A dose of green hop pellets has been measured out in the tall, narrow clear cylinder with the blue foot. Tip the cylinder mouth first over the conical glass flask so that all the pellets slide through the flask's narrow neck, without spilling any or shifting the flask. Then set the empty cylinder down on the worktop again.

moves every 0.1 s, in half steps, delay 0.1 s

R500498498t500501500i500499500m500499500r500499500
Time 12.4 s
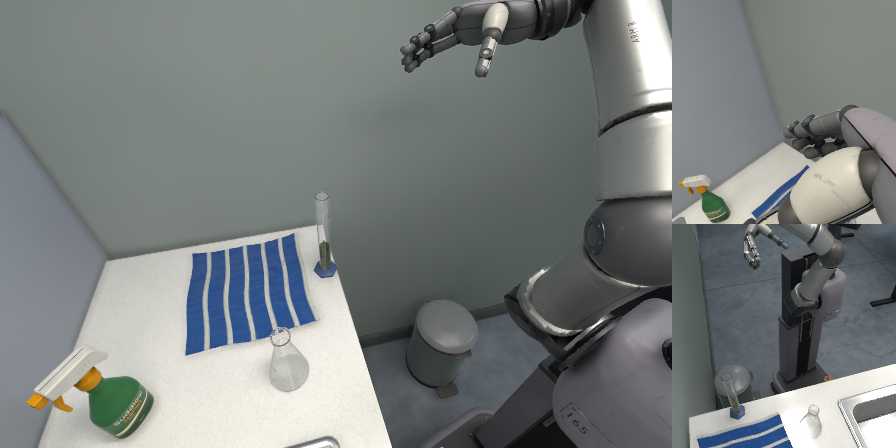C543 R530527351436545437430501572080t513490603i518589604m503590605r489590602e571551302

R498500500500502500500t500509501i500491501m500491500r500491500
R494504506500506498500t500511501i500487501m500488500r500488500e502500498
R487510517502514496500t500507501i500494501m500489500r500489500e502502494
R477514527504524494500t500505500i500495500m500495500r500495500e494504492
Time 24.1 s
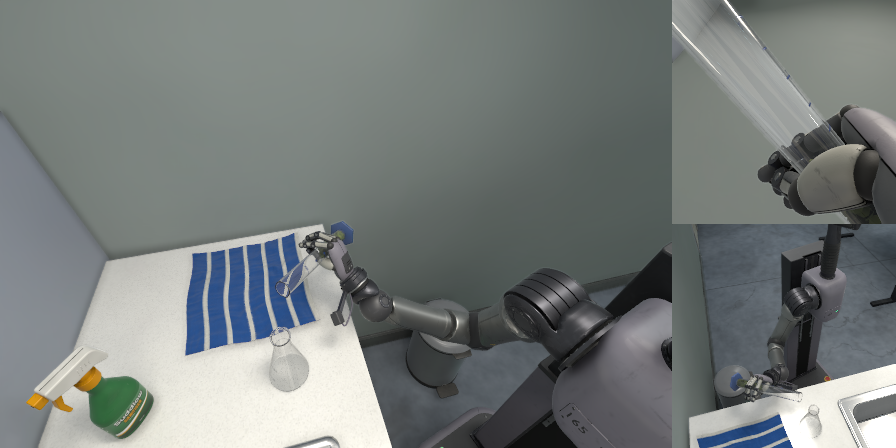C543 R480625369410502543508403522000t511543600i518540604m502541603r489539602e585681352

R501484472537502485500
R501488474532502487500
R501492478526500489500
R499498480518500493500
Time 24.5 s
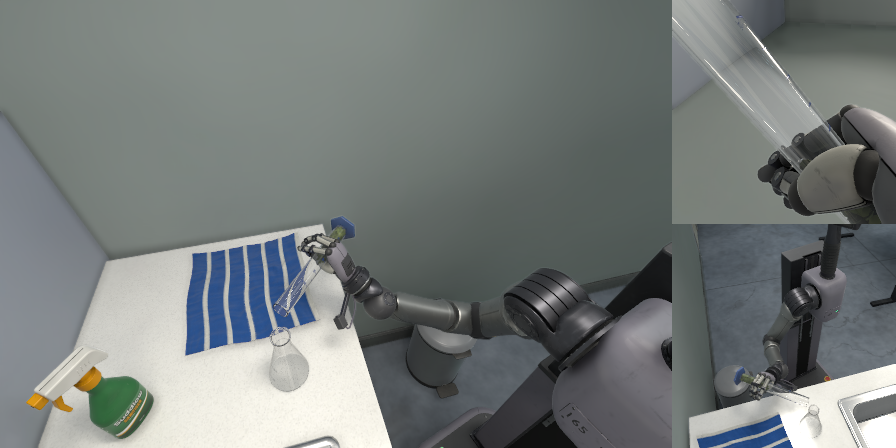C543 R480623365410501544501400502000t511543600i518540604m502541603r490539602e587679357

R499500484512500496500
R498502490
hold
R500500498
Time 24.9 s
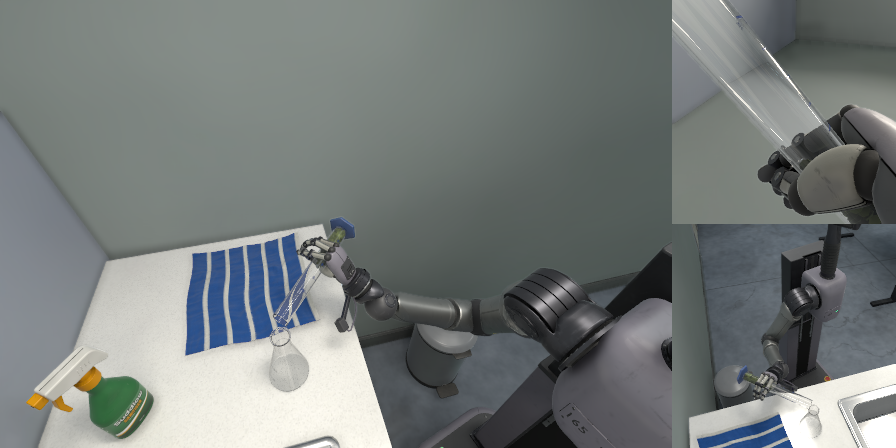C543 R480623363410500544499400497000t511544600i518540604m502541603r490539602e587678358

hold
hold
hold
hold
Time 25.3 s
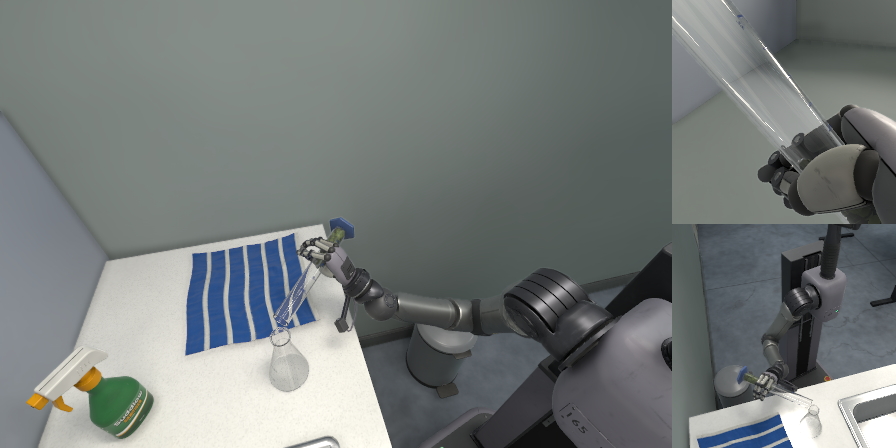C543 R480623363410500544499400497000t511544600i518540604m502541603r489539602e587678358

hold
hold
hold
hold
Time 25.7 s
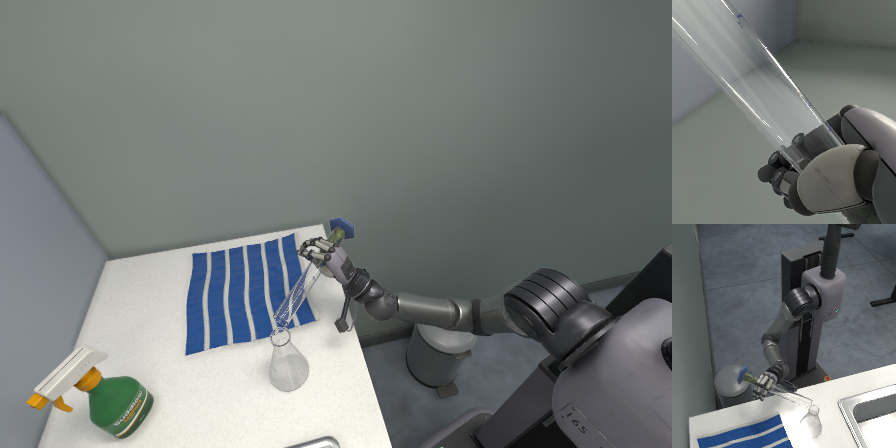C543 R480623363410500544499400497000t511544600i518540604m502541603r489539602e587678358

hold
hold
hold
hold
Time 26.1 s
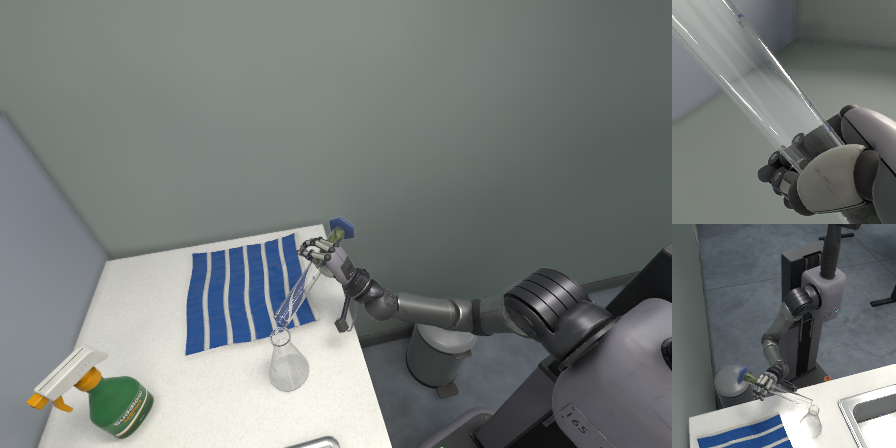C543 R480623363410500544499400497000t511544600i518540604m502541603r489539602e587678358

hold
hold
hold
hold
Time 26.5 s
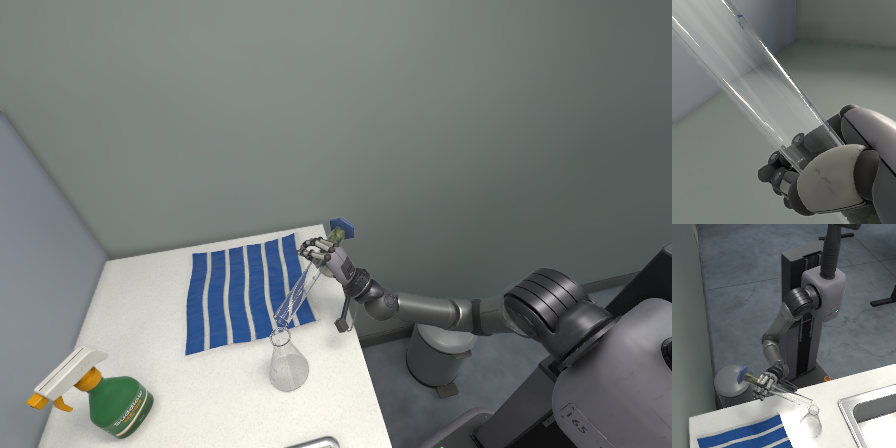C543 R480623363410500544499400497000t511544600i518540604m502541603r489539602e587678358

hold
hold
hold
hold
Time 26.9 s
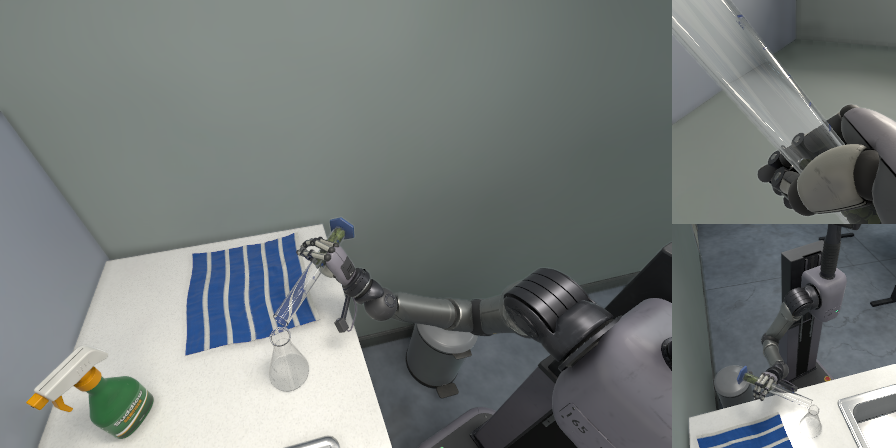C543 R480623363410500544499400497000t511544600i518540604m502541603r489539602e587678358

hold
hold
hold
hold
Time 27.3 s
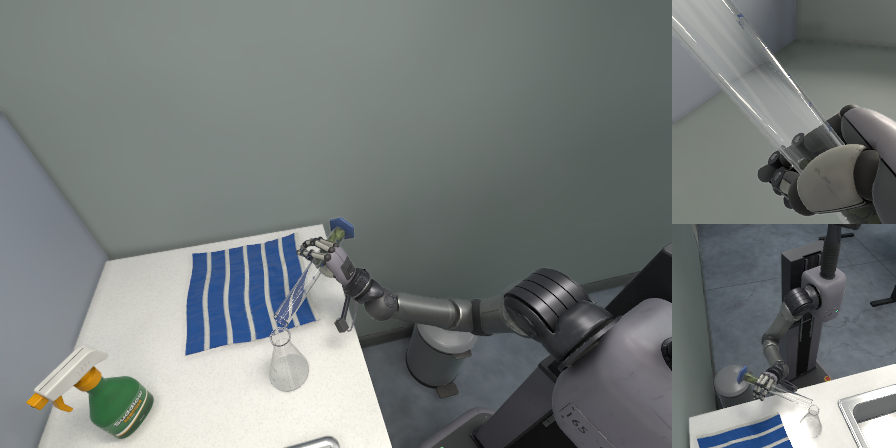C543 R480623363410500544499400497000t511544600i518540604m502541603r489539602e587678358

hold
hold
hold
hold
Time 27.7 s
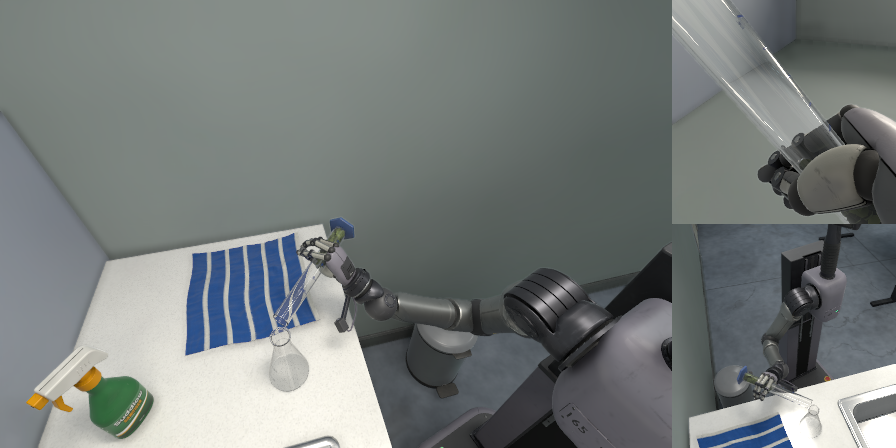C543 R480623363410500544499400497000t511544600i518540604m502541603r489539602e587678358

hold
hold
hold
hold
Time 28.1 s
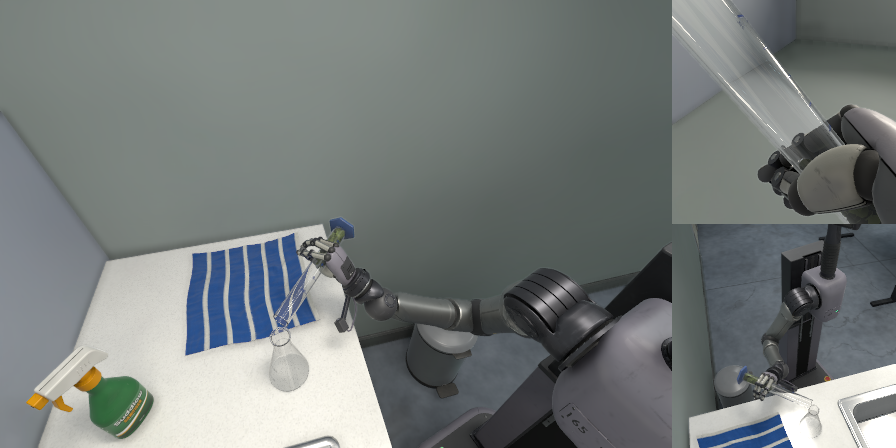C543 R480623363410500544499400497000t511544600i518540604m502541603r489539602e587678358

hold
hold
hold
hold
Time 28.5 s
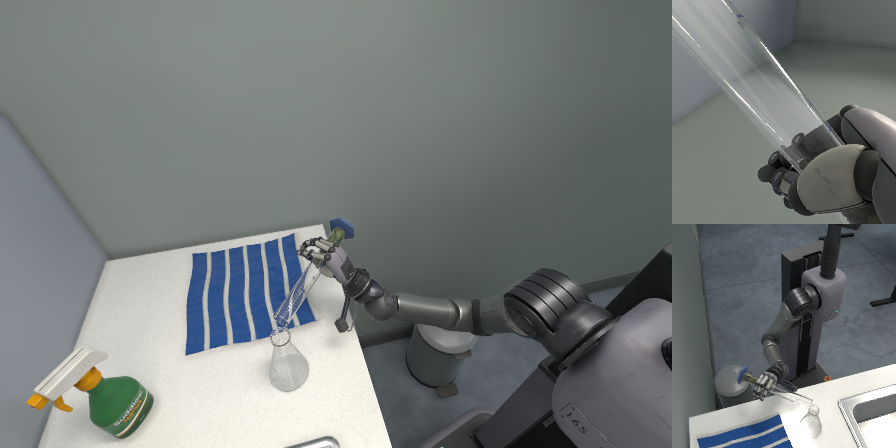C543 R480623363410500544499400497000t511544600i518540604m502541603r489539602e587678358

hold
hold
hold
hold
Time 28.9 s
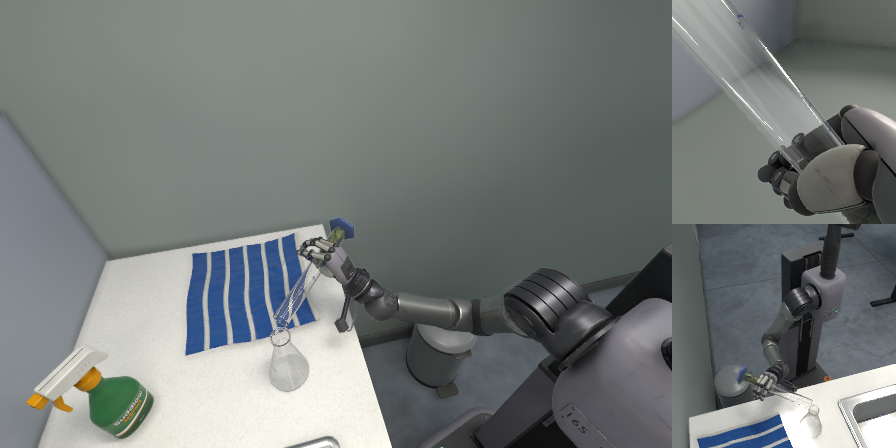C543 R480623363410500544499400497000t511544600i518540604m502541603r489539602e587678358

hold
hold
hold
hold
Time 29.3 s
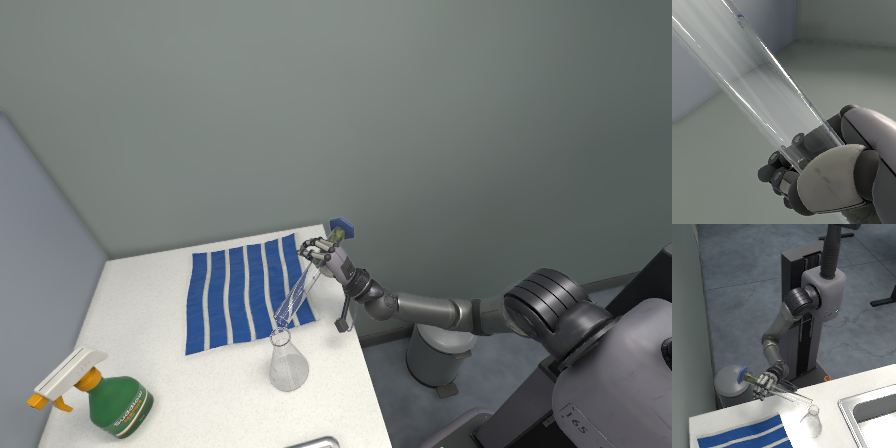C543 R480623363410500544499400497000t511544600i518540604m502541603r490539602e587678358

hold
hold
hold
hold
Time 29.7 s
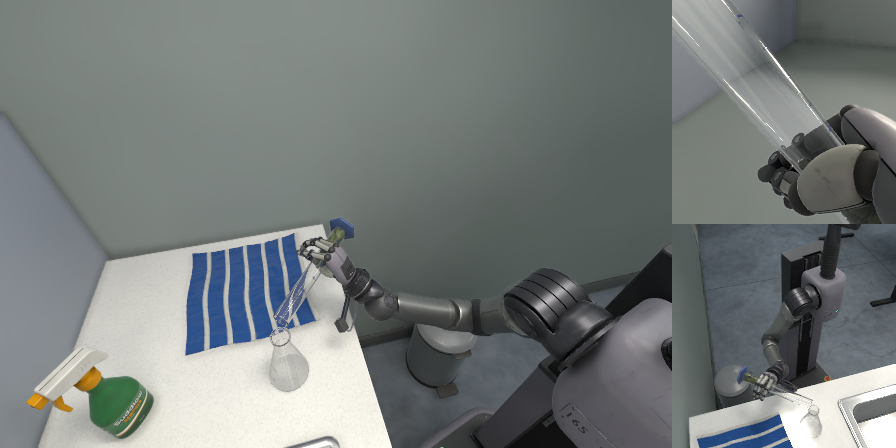C543 R480623363410500544499400497000t511544600i518540604m502541603r489539602e587678358

hold
hold
hold
hold
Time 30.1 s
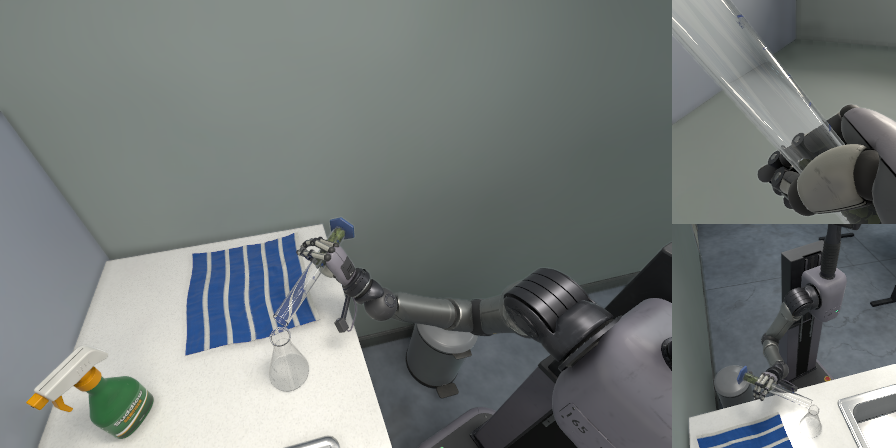C543 R480623363410500544499400497000t511544600i518540604m502541603r489539602e587678358

hold
hold
hold
hold
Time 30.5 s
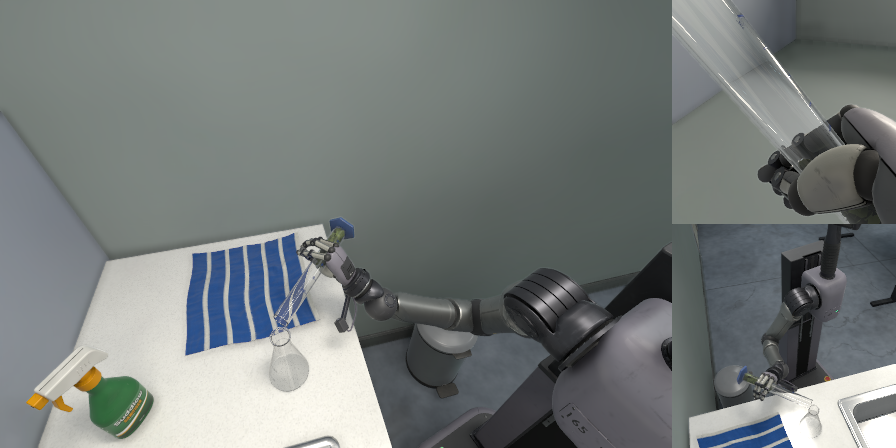C543 R480623363410500544499400497000t511544600i518540604m502541603r490539602e587678358

hold
hold
hold
hold
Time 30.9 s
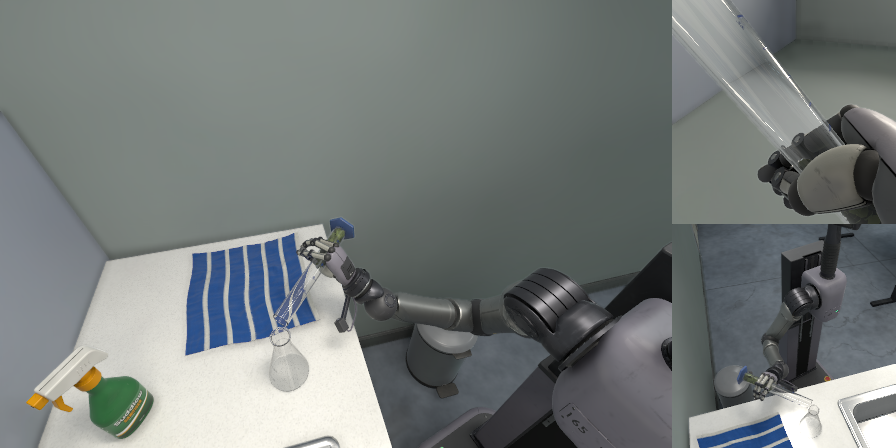C543 R480623363410500544499400497000t511544600i518540604m502541603r489539602e587678358

hold
hold
hold
R500496496506500498500
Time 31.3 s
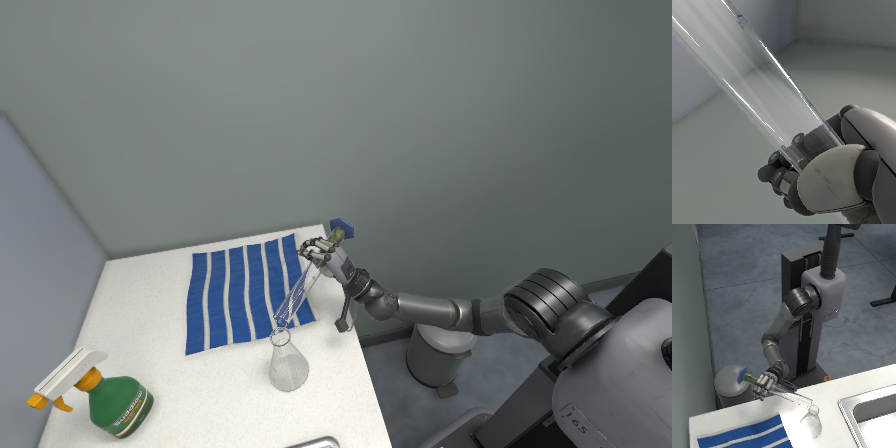C543 R480623363410500544499400497000t511544600i518540604m502541603r489539602e587678358

R500494492510500494500
R500490490514500491500
R500488490516500491500
R500486492518500491500
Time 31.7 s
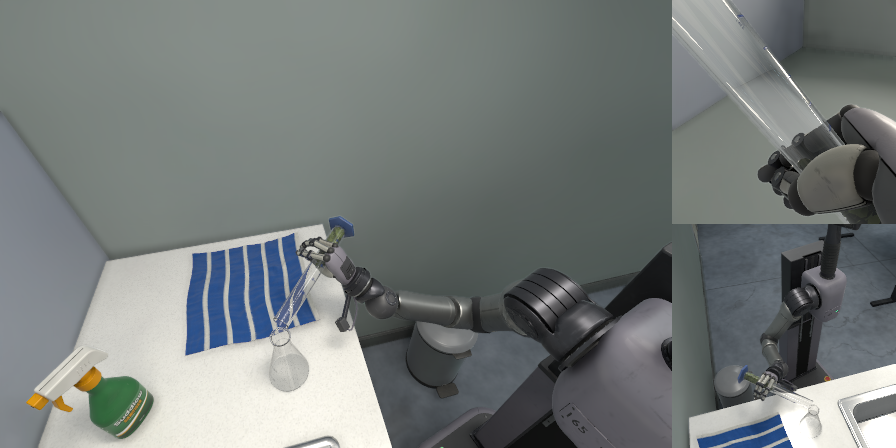C543 R480622362410500544495401490000t511544600i518540604m502541603r490539602e587677360

R498486492516500493500
R498486492516498493500
R500486492514498493500
R500486492512498494500
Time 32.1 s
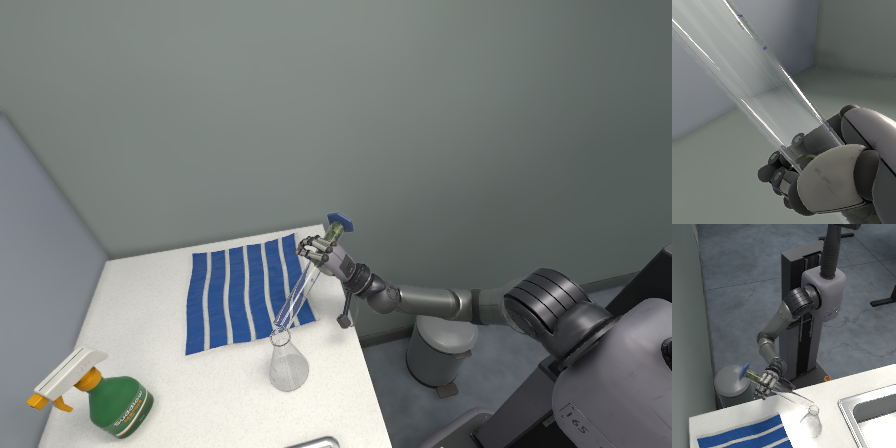C543 R479620361410500543491402481000t511544600i518540604m502541603r490539602e587674364

R500486494510500494500
R498488494508500496500
R498490494508500496500
R498492496
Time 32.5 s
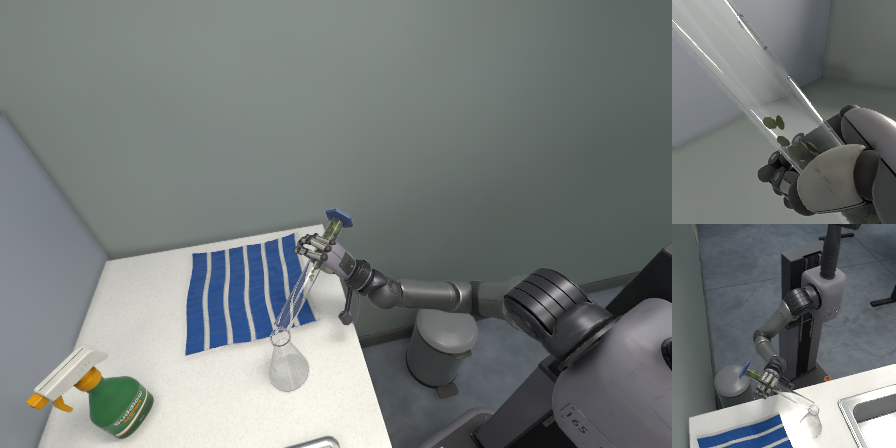C543 R479618360410500543488404475000t511544600i518540604m502541603r490539602e587672368

R500492496506500498500
R500492496504500498500
R500492496504500498500
R500494496504498498500
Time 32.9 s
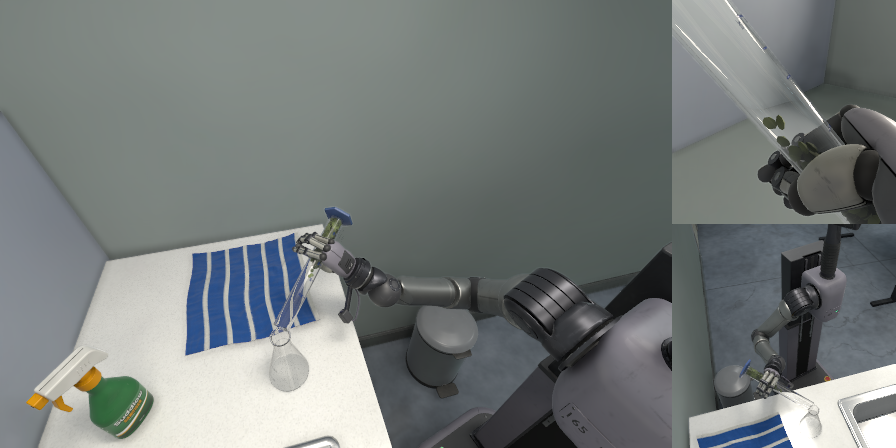C543 R479617360410500543487405473000t511544600i518540604m502541603r490539602e586670370

R500494496
R500494496504500498500
R500494496
R500496496502500498500
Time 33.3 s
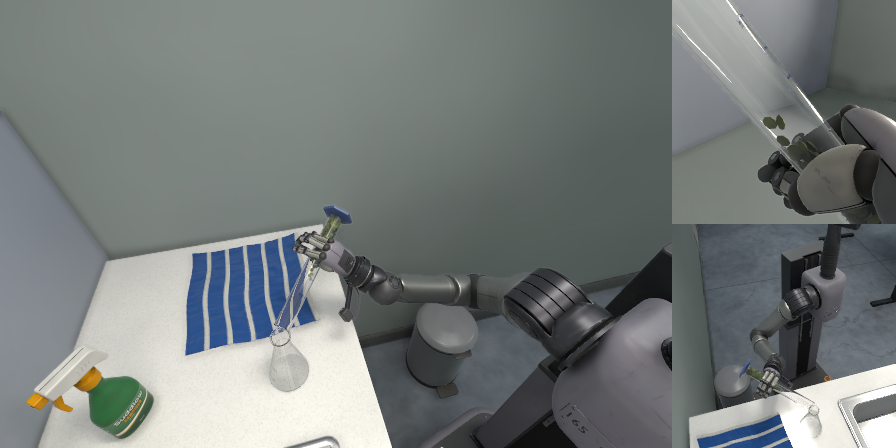C543 R478616360410500543486405471000t511544600i518540604m502541603r490539602e586669371

R500496496502500498500
R500494496504500498500
R500494496
R500494496504500498500
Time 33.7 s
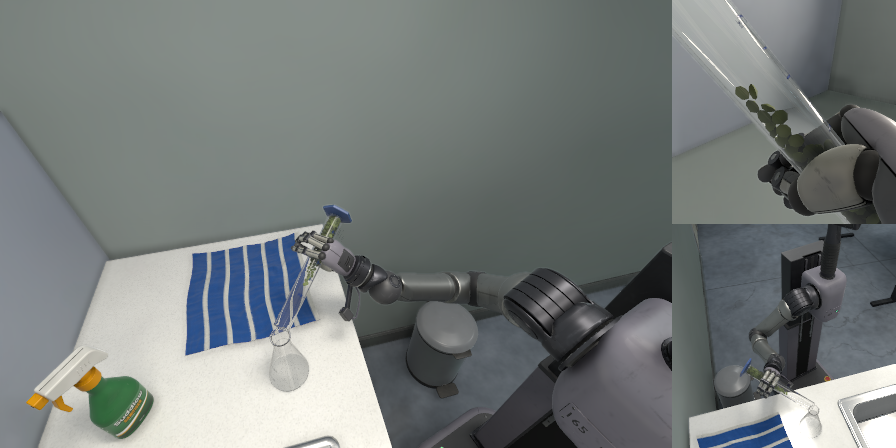C543 R478616359409500542485406469000t511544600i518540604m502541603r490539602e586668372

hold
R500494496504500498500
hold
R500494496
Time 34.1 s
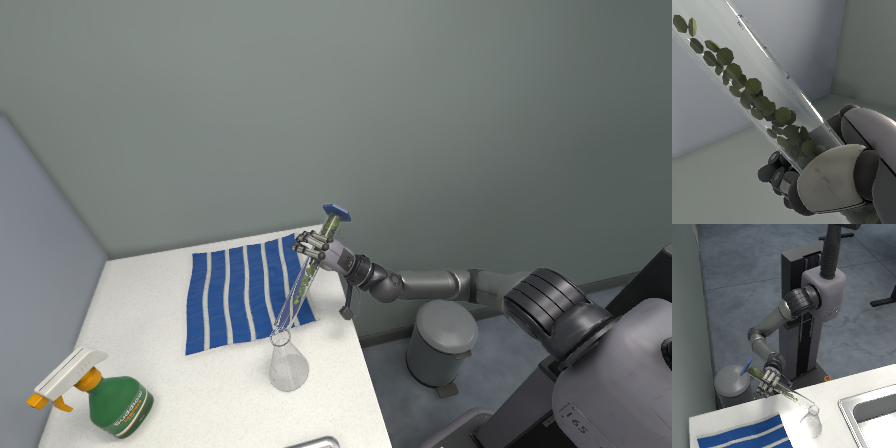C543 R478615359409500542485407467000t511544600i518540604m502541603r490539602e586667374

R500496496502500498500
R500494496504500498500
R500494496
R500496496
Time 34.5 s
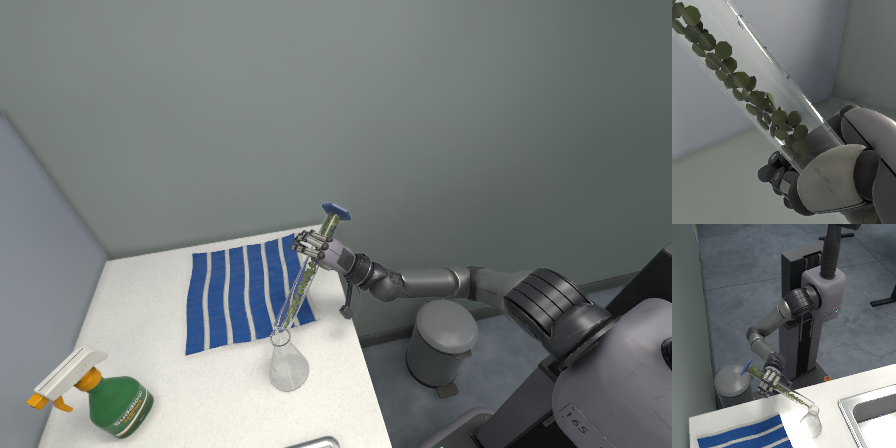C543 R478614359409500542484407466000t511544600i518540604m502541603r490539602e585666375

hold
hold
hold
hold
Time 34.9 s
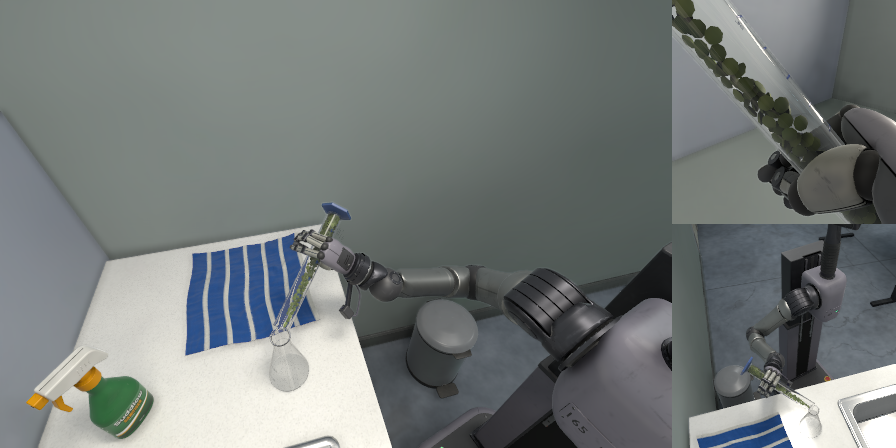C543 R478614359409500542484407466000t511544600i518540604m502541603r490539602e585665375

hold
hold
hold
hold
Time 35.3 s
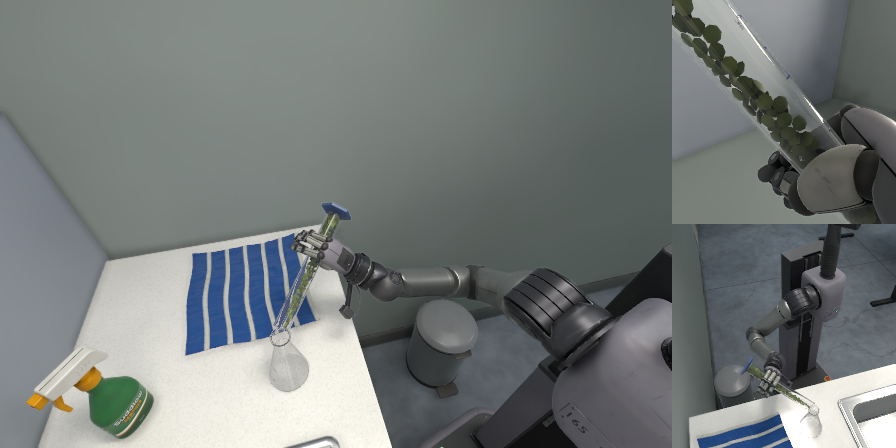C543 R478614359409500542484407466000t511544600i518540604m502541603r490539602e585665375

hold
hold
R500498496502500498500
R500496496
R500494496
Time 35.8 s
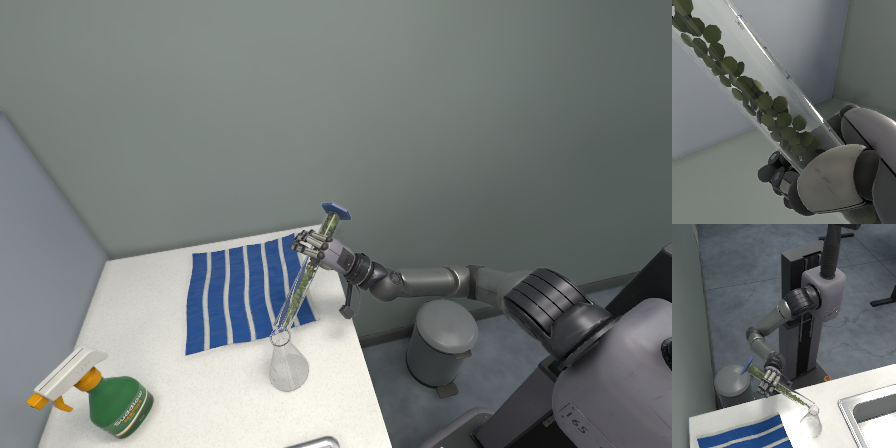C543 R478614359409500542483408465000t511544600i518540604m502541603r490539602e585665375

R500494496504500500500
R500494494
R500496494504500498500
R500496496
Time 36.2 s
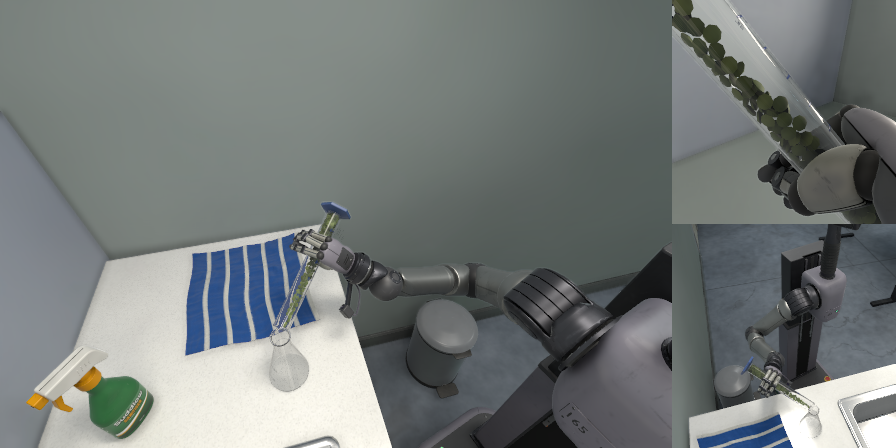C543 R478613358409500543483408464000t511544600i518540604m502541603r490539602e585664376

R500496496502500498500
R502494496504500498500
hold
R500494496
